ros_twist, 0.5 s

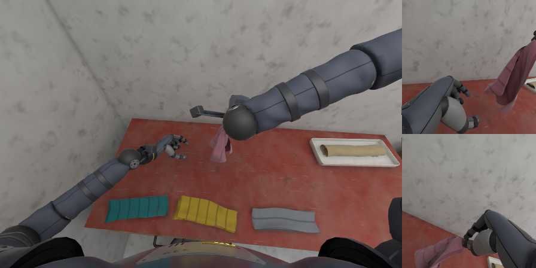R 489 -107 1181, 27 -8 -96, 93 -25 28, 0, tips 15 38 125, 17 51 126, 6 45 63, -10 43 56, -22 42 51. L 466 68 1006, -2 -77 -64, -99 10 -9, 29, tips 15 -17 124, 15 -77 125, 7 -44 74, -10 -40 66, -21 -39 59. Base. Head 0 54. Camera 123 0 1596, 58 0 -81, 0 -100 0

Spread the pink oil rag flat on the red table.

right_twist: {linear: {x: 0.000, y: 0.000, z: 0.000}, angular: {x: 0.00, y: 0.00, z: 0.00}}
right_gripper: {position: 0.000}
right_thumb: {thumb_x: 0.000, thumb_y: 0.000, thumb_z: 0.000}
right_index: {index_x: 0.000, index_y: 0.000, index_z: 0.000}
right_middle: {middle_x: 0.000, middle_y: 0.000, middle_z: 0.000}
right_ring: {ring_x: 0.000, ring_y: 0.000, ring_z: 0.000}
right_little: {little_x: 0.000, little_y: 0.000, little_z: 0.000}
left_twist: {linear: {x: -0.022, y: -0.066, z: -0.012}, angular: {x: -0.24, y: 0.09, z: 0.00}}
left_gripper: {position: 0.015}
left_thumb: {thumb_x: 0.000, thumb_y: -0.015, thumb_z: -0.001}
left_index: {index_x: 0.000, index_y: 0.017, index_z: -0.001}
left_middle: {middle_x: 0.000, middle_y: 0.000, middle_z: 0.000}
left_ring: {ring_x: 0.000, ring_y: 0.000, ring_z: 0.000}
left_little: {little_x: 0.000, little_y: 0.000, little_z: 0.000}
cmd_vel: {linear: {x: 0.000, y: 0.000}, angular: {z: 0.000}}
head: {pan: 0.00, tilt: 0.00}
